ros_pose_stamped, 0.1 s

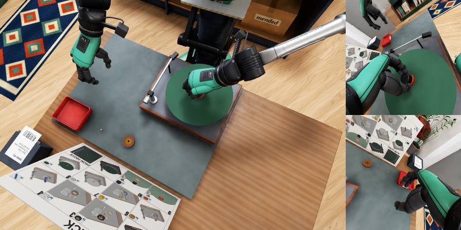R 556 -210 1036, 0 -1 -100, 97 -25 0, 49, tips 15 15 124, 24 79 125, 6 79 125, -10 40 66, -21 39 60. L 470 96 980, 2 -1 -100, -26 97 -1, 28, tips 15 -23 125, 24 -65 126, 7 -65 126, -10 -40 66, -21 -39 60. Base. Camera 745 164 1588, -25 -18 -95, -40 92 -6
right_pose: {position: {x: 0.5556, y: -0.2104, z: 1.0356}, orientation: {x: 0.790, y: 0.613, z: -0.003, w: 0.003}}
right_gripper: {position: 0.0493}
right_thumb: {thumb_x: 0.0152, thumb_y: 0.0145, thumb_z: 0.1243}
right_index: {index_x: 0.0238, index_y: 0.0790, index_z: 0.1253}
right_middle: {middle_x: 0.0064, middle_y: 0.0787, middle_z: 0.1251}
right_ring: {ring_x: -0.0099, ring_y: 0.0398, ring_z: 0.0661}
right_little: {little_x: -0.0210, little_y: 0.0388, little_z: 0.0597}
left_pose: {position: {x: 0.4698, y: 0.0956, z: 0.9800}, orientation: {x: -0.131, y: 0.991, z: -0.006, w: 0.007}}
left_gripper: {position: 0.0277}
left_thumb: {thumb_x: 0.0149, thumb_y: -0.0226, thumb_z: 0.1246}
left_index: {index_x: 0.0240, index_y: -0.0652, index_z: 0.1258}
left_middle: {middle_x: 0.0066, middle_y: -0.0654, middle_z: 0.1256}
left_ring: {ring_x: -0.0099, ring_y: -0.0402, ring_z: 0.0660}
left_little: {little_x: -0.0213, little_y: -0.0391, little_z: 0.0597}
base: {forward: 0.0000, left: 0.0000, turn_left: 0.000}

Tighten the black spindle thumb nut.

right_pose: {position: {x: 0.5555, y: -0.2100, z: 1.0357}, orientation: {x: 0.790, y: 0.613, z: -0.003, w: 0.003}}
right_gripper: {position: 0.0495}
right_thumb: {thumb_x: 0.0151, thumb_y: 0.0148, thumb_z: 0.1244}
right_index: {index_x: 0.0240, index_y: 0.0794, index_z: 0.1253}
right_middle: {middle_x: 0.0064, middle_y: 0.0784, middle_z: 0.1251}
right_ring: {ring_x: -0.0099, ring_y: 0.0397, ring_z: 0.0661}
right_little: {little_x: -0.0215, little_y: 0.0392, little_z: 0.0593}
left_pose: {position: {x: 0.4696, y: 0.0963, z: 0.9798}, orientation: {x: -0.131, y: 0.991, z: -0.006, w: 0.007}}
left_gripper: {position: 0.0106}
left_thumb: {thumb_x: 0.0159, thumb_y: -0.0356, thumb_z: 0.1216}
left_index: {index_x: 0.0230, index_y: -0.0592, index_z: 0.1238}
left_middle: {middle_x: 0.0056, middle_y: -0.0624, middle_z: 0.1236}
left_ring: {ring_x: -0.0099, ring_y: -0.0402, ring_z: 0.0630}
left_little: {little_x: -0.0203, little_y: -0.0391, little_z: 0.0567}
base: {forward: 0.0000, left: -0.0001, turn_left: 0.000}
